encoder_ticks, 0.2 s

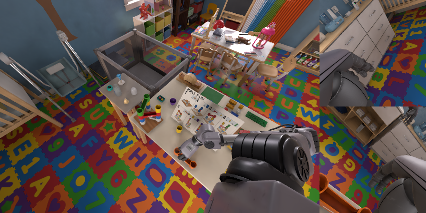R joints -55 43 132 58 -44 -74, 161 -280 128, 19 -2 -98, 17 99 1, 56, tips 15 11 125, 24 82 125, 5 82 126, -11 40 66, -27 38 59. L joints -31 7 123 -24 -63 56, 301 363 162, 8 0 -100, -71 -70 -6, 96, tips 15 12 123, 26 -105 124, 5 -106 125, -16 -106 122, -40 -102 103. Torso joints 645. Base. Head -56 58. Camera 199 -57 924, 30 -44 -84, -83 -56 0
1423,2542,3555,2712,1553,1208,56,15,11,125,24,82,125,5,82,126,-11,40,66,-27,38,59,1691,2126,3448,1770,1327,2686,96,15,12,123,26,-105,124,5,-106,125,-16,-106,122,-40,-102,103,645,0,0,2048,1414,2702

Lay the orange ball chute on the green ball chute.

1444,2466,3514,2716,1494,1111,56,15,11,124,24,82,125,5,82,126,-12,40,65,-27,38,59,1692,2125,3448,1770,1327,2685,96,15,12,123,26,-105,124,5,-106,125,-16,-106,122,-40,-102,103,645,0,0,2048,1415,2703
